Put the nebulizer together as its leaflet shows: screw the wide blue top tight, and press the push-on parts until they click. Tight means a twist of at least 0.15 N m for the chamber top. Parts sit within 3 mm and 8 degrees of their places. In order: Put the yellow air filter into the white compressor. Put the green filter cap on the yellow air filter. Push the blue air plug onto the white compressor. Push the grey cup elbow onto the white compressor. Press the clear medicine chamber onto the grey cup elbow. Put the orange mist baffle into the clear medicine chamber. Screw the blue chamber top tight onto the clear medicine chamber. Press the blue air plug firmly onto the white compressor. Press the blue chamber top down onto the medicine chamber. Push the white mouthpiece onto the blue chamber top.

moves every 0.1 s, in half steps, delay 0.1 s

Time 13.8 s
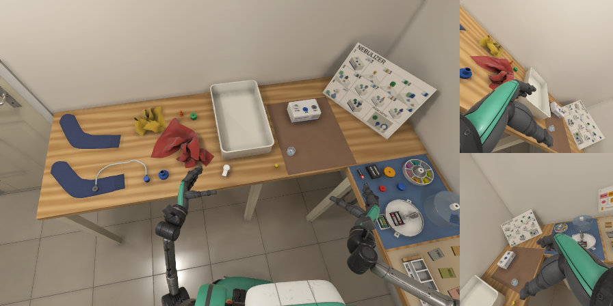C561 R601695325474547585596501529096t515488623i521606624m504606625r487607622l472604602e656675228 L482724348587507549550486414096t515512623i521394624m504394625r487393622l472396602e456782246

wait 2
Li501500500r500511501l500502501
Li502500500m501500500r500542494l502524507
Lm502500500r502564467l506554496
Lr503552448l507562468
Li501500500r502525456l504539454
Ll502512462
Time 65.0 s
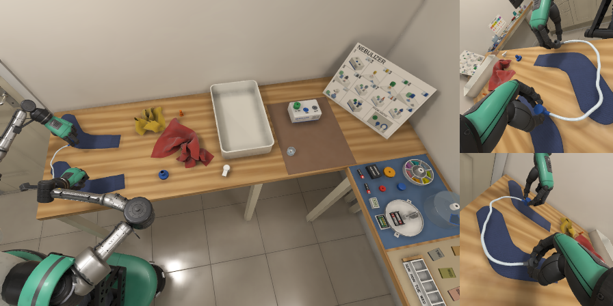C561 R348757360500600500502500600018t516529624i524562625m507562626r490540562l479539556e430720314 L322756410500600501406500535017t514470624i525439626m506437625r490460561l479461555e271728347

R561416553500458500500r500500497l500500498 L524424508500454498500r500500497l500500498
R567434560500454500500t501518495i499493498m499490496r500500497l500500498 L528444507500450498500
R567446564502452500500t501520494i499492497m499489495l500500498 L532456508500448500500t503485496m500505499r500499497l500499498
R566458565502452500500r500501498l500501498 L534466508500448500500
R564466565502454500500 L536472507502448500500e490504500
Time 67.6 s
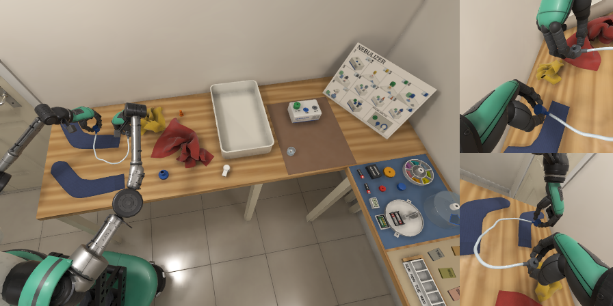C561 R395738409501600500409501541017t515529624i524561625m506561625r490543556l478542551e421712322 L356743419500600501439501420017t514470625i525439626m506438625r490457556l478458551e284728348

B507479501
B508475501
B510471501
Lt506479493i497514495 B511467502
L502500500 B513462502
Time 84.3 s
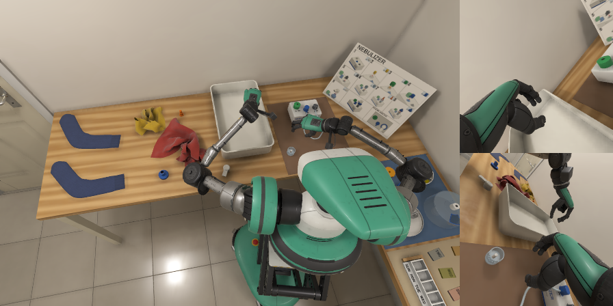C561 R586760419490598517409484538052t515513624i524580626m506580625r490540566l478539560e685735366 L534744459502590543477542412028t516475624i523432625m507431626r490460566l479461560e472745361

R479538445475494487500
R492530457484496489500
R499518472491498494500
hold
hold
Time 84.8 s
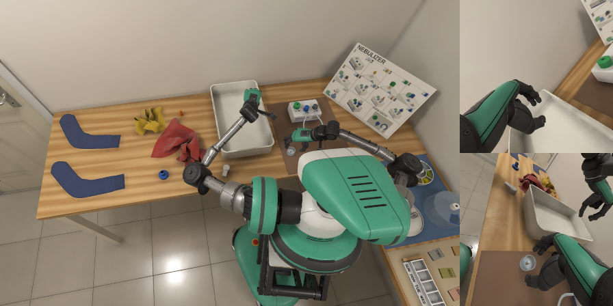C561 R583768407500600500407500537052t515513624i524580626m506580625r490540566l478539560e682736368 L534744459502590543477542412028t516475624i523432625m507431626r490460566l479461560e472745361

R500500500
hold
R497504505e497494505
R490508510
R488516511
R493524505t500501500i500499500
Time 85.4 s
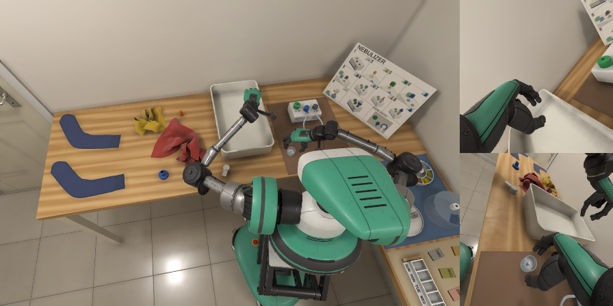C561 R581770409500600500407500537052t515513624i524580626m506580625r490540566l478539560e681736369 L534744459502590543477542412028t516475624i523432625m507431626r490460566l479461560e472745361

R498528502t500504500i500498500m500499500
R502526500t500510499i499495499m500495499r500501498l501501498
R502516500t500504500i500498500m500498500r500501500l501500499
R500508500t500498500i500501500m501500500
Ri500502500r500500501l500500501
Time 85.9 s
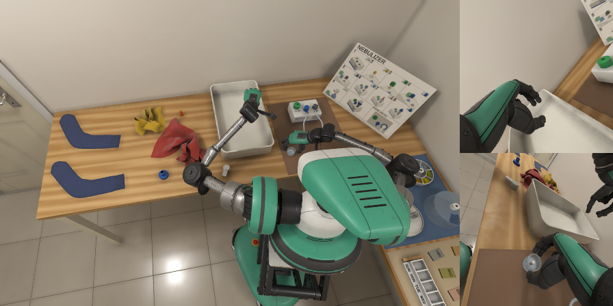C561 R581775409500600500407500537044t515519624i524577625m506577625r490541565l479539559e681738368 L534744459502590543477542412028t516475624i523432625m507431626r490460566l479461560e472745361

Ri500501500
Rt500500501
Rt500505500i500495500m500495500
R502500498
Rt500505500i500495500
Rt500504500i500495500m500495500
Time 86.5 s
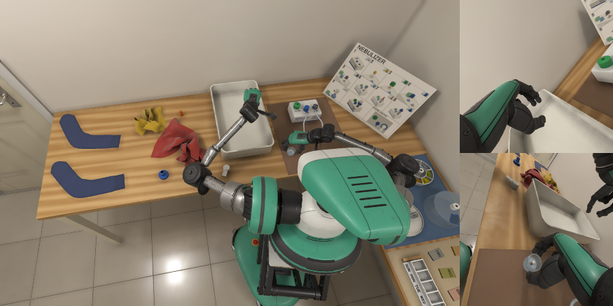C561 R581776409500600500407500537039t515520624i523574625m507573625r490541566l479539560e681738368 L534744459502590543477542412028t516475624i523432625m507431626r490460566l479461560e472745361

R500500500t500504500i500495500m500495500
Rt500504500i500495500
Rt500500499i501500500m499500500
Rt500507498i500498499m500498499r500500499l500500499
R500488500t501514497i499495499m500495498r500500497l500500497
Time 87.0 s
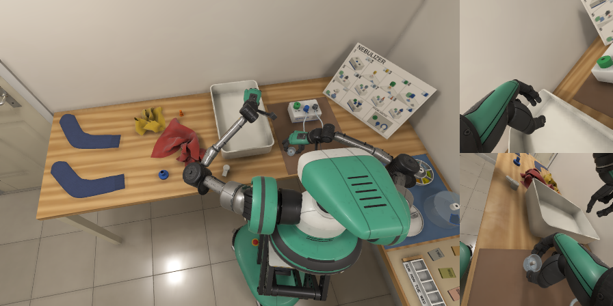C561 R581776409500600500407500537034t515522624i524570625m506571625r490541566l479539559e681738368 L534744459502590543477542412028t516475624i523432625m507431626r490460566l479461560e472745361

R500470500t501518496i499492498m500492497
R498450511507502503500r500500497
R495438527514506508500i499491498m499491497r500500497l501501498
R501430549523510514500l501501498
R513424567530512519500t501513497i499493498m500493498r500500497l501501498
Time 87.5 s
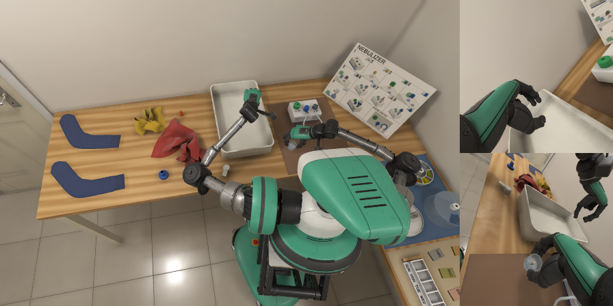C561 R580763415495599509409492540031t515524624i524569625m506570625r490541561l479540555e681735369 L534744459502590543477542412028t516475624i523432625m507431626r490460566l479461560e472745361

R532426579536514519500t501511498i499495499m500494499r500500497l500500498
R547436585541516521500l500500498e535490471
R565450581538520517500t502513497i499494499m500493498r499501497l500500498
R581460572531524512500t502515497i499493499l500501498
R584474577509524502500t502517496i499492498m500492497
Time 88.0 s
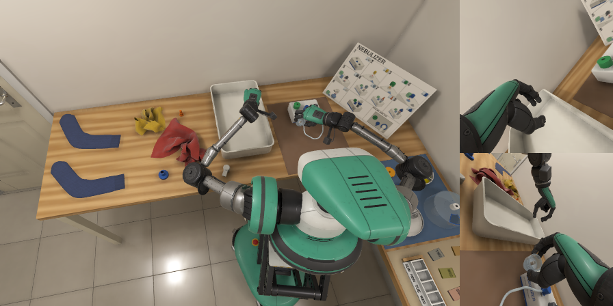C561 R594747437485590541419465547032t515523624i524570625m506570625r490541557l479541552e690733361 L534744459502590543477542412028t516475624i523432625m507431626r490460566l479461560e472745361

R577484593480522492500t501514497i499493499m500493498r500501499l500501499
R563492602461520489500t501515496i499492498m500492497l500501499
R552502598455518490500t501516496r500501499
R543508585460514492500r500501499
R536512572466512492500
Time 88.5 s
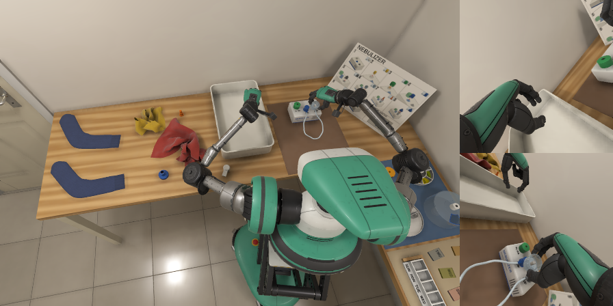C561 R611747460496599515427487567031t515523624i524569625m506570625r490542556l478542551e679726373 L534744459502590543477542412028t516475624i523432625m507431626r490460566l479461560e472745361

R529514555474510493500
R520516541481508496500
R513512524487506496500
R506506509
Rt501514497i499493498m500493498
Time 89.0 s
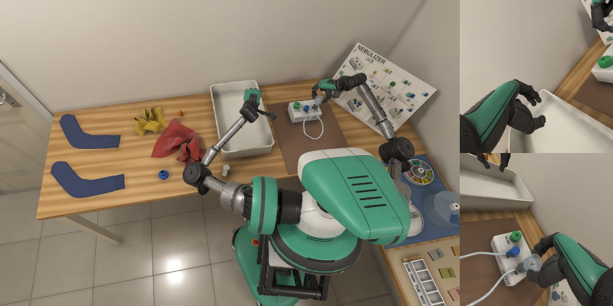C561 R616750469500600499431501572031t515523624i524569625m506570625r490543556l478542551e669722379 L534744459502590543477542412028t516475624i523432625m507431626r490460566l479461560e472745361

Rt500511498i499495499m500495499
hold
R500502500502500502500
R500506498505500503500
R500510498
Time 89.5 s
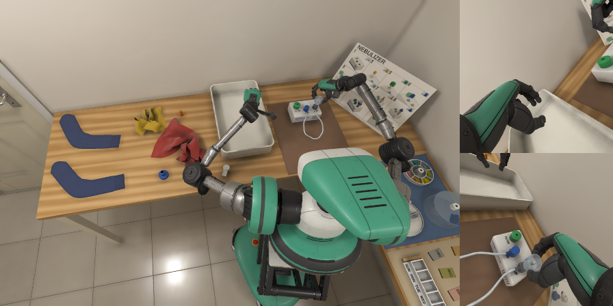C561 R616750468499600501431499573032t515523624i524570625m507570625r490543556l478542551e670723379 L534744459502590543477542412028t516475624i523432625m507431626r490460566l479461560e472745361

R500514498
R500514500
R500516500
R500512500
hold
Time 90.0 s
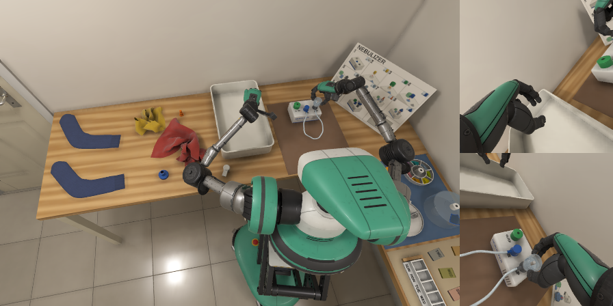C561 R616754468499600501431498572032t515523624i524570625m507570625r490543556l478542551e670725378 L534744459502590543477542412028t516475624i523432625m507431626r490460566l479461560e472745361

hold
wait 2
R500500500t502515496i499493498m500492497
R500502500t503525492i498487496m499487495r500500501l500499501
R500506498t504533488i498483495m499483493
R500510498
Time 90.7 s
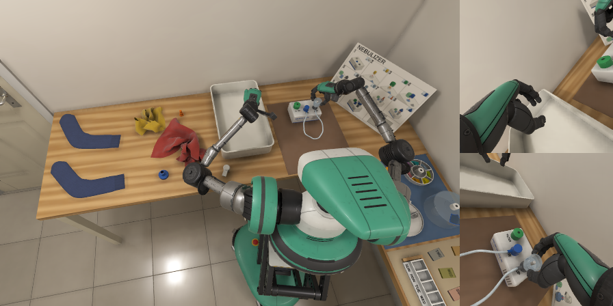C561 R616755468499600502431498572030t515524624i523569625m506570625r490543556l478541552e670725378 L534744459502590543477542412028t516475624i523432625m507431626r490460566l479461560e472745361

R500516500t504535487i498482495m499482493r500501499l501500499e504500497
R500520500t504539484i497480494m499480492
R500526500t505543481i497478493m499478491
R500532502498500500500t505545479i497477492m500477490
R502538502t506545478
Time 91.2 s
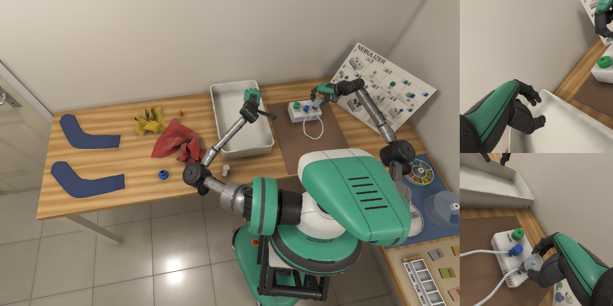C561 R616755468498600503431497572029t515525624i523568625m504569624r490543556l479541551e671725378 L534744458502590543477543413028t516475624i523432625m507431626r490460566l479461560e472744361

R502542502m501478491
hold
hold
R503520504t505542481i498479493m499479492 L479500508496496501500
R503502504t503530490i498485496m500485495 L455498509494494499500
R500498502t501510498i499495499m500494499 L431496509490490500500
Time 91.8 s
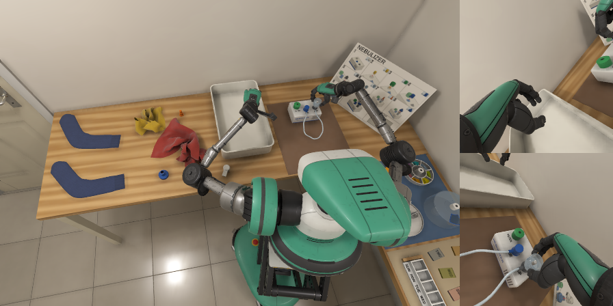C561 R616755468498600502431497572029t515525624i524568625m505570625r490543556l479541551e671725378 L532744458501591542478541412028t516475624i523432625m507431626r490460566l479461560e470743360

Rt500499500i499500500m501500500 L410496507488486500500
R500500500i500501500m500501500 L389500507486484501500
Rt500499500i500502500m500502500 L375506506484482499500
R500498500i500502500m500502500 L367510507484482499500
R500494500t500494500i500506500m500506500r500499501l500499501 L365514508481480498500
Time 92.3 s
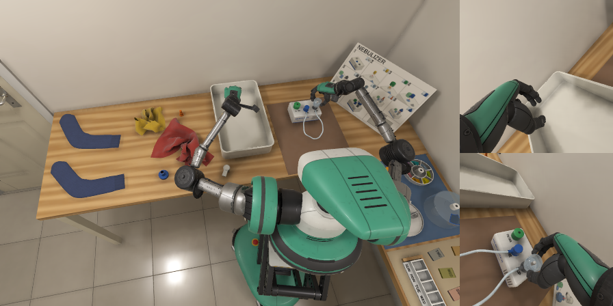C561 R616755468498600501431498572035t515522624i524571625m506572625r490543556l479541551e671725378 L504744460497595531491530405028t516475624i523432625m507431626r490460566l479461560e463736353

R500478500t500493500i500507500m500507500r500499502l501497503 L367520507481480498500
R506460499502504500500t500494500i500505500m500505500r500498506l500498505 L367522507483480497500
R531450490509514502500t500498500m500501500r500499504 L367528507483482497500
R559450480515526505500r500497504l500500503 L369530507483480497500
R592462470520534508500t500501500r500499505l500501503e595502435 L379534507485482497500
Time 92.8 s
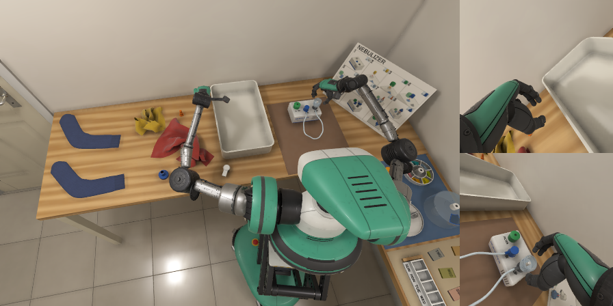C561 R620747467498600506436494577048t515515624i524577625m506578625r490541561l478539555e678723374 L469751462497599514508514401028t516475624i523432625m507431626r490460566l479461560e462733352

R613474464524538508500l500501503e604504415 L391534507485482497500
R625488460525540505500l500500502 L407536506487486496500
R625496460525542503500 L423532505489488498500
R615504461523540502500r500500501l501500501 L442530503494490499500
R605508465520536500500l501500501 L460524504496492499500
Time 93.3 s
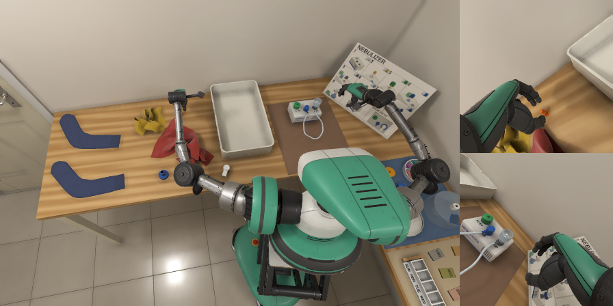C561 R650742459499596529468473591046t515516624i524577625m506577625r490540565l478539559e701724349 L444760463500600502521502402028t515475624i523432625m507431626r490460566l479461560e466733359

R590512472518530499500 L480514502496496501500
R573518478516526499500 L494504501
R554520483512520498500
R539518488508514498500
R521510494504508499500
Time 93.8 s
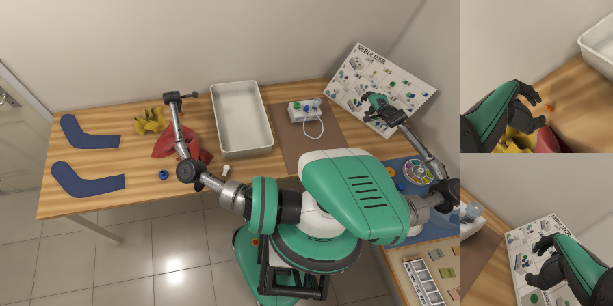C561 R670746453509590542489459591046t515516624i524577625m506577625r490540566l479539559e707724335 L441763463500600500524500403028t515475624i523432625m507431626r490460566l479461560e467733361

hold
hold
hold
L499504516502500500500
L498512531
L501522526
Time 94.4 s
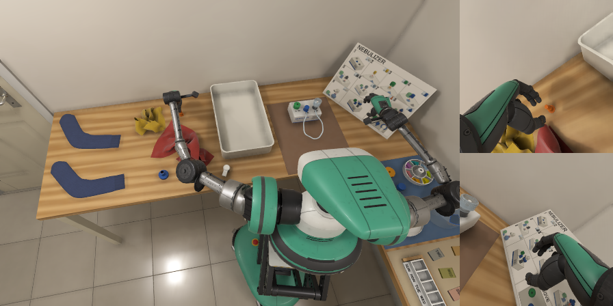C561 R672746452510590543491458590046t515516624i524577625m506577625r490540566l479539559e707724334 L440763465500600501524501403028t515475624i523432625m507431626r490460566l479461560e469733364

L500530510
L500538500500500500500
L500540498t500498500i500503500m500503500
L500534498i500502500m500502500
L500526500t500491498i500505499m500505498r500500499l500500498
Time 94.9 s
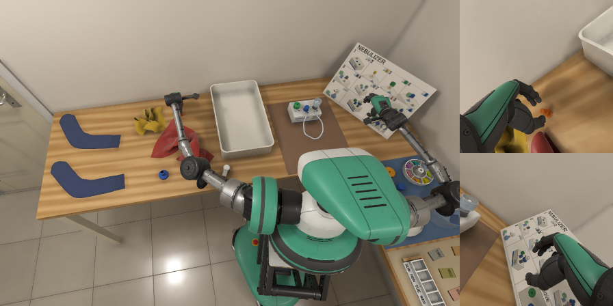C561 R672746452510590542491458590046t515516624i524577625m506577625r490540566l479539559e707724334 L440772468500600500524500403026t516474624i523433626m507433626r490460566l479461560e471736365

L500514500t499500500i500501500m500501500r500500501l501500500
Lt500494499i500504499m500504499r500500499l500500499
Lt500502501i500499500m500499501r500500501l500500501
hold
hold
hold
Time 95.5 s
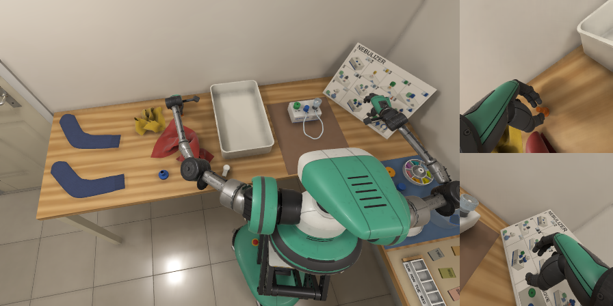C561 R672747452510590542491458590046t515516624i524577625m506577625r490540566l479539559e707724334 L440775468500600500524500403021t515471624i523435625m507435625r490460566l478461560e471737364

L500500500t500496500i500504500m500505500
L502502498
Lt500496500m500506500
Lt500496500i500504500m500506500
Li500504500m500506499
Lt500497500i500504500m500506499
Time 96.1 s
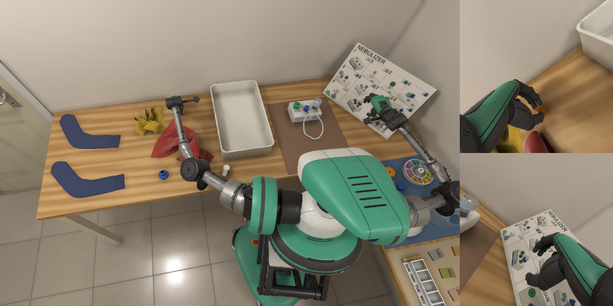C561 R672747452510590542491458590046t515516624i524577625m506577625r490540566l479539559e707724334 L440775467500600500524500403010t515466624i524440625m507442626r490460566l478461560e471737364

L500500500t499501500i500504500m500501500
L500496500i500504500
L500480500i500504500
L502458500i500505500e494480499
L512434500505502503500t500497500i500500499m500502500
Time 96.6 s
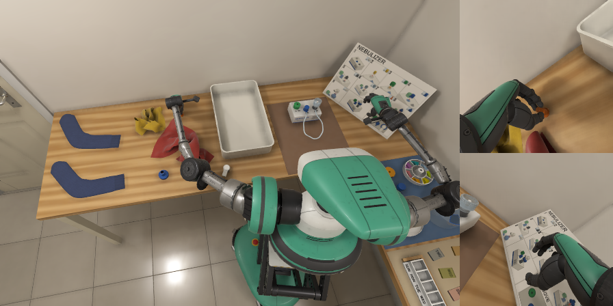C561 R672747452510590542491458590046t515516624i524577625m506577625r490540566l479539559e707724334 L440773468500600500524500403007t515467624i524446625m507444626r490460566l478461560e470735364

L526418499512506508500t501492498i499501499m499504498r500500499l501500499
L558414497516510509500t501493498r500500497l501500497
L589418495520510510500t501493498i499502499
L611432497522510510500i499504499r500500497
L624446496522512508500t500493498m500503499r500500497l500500498
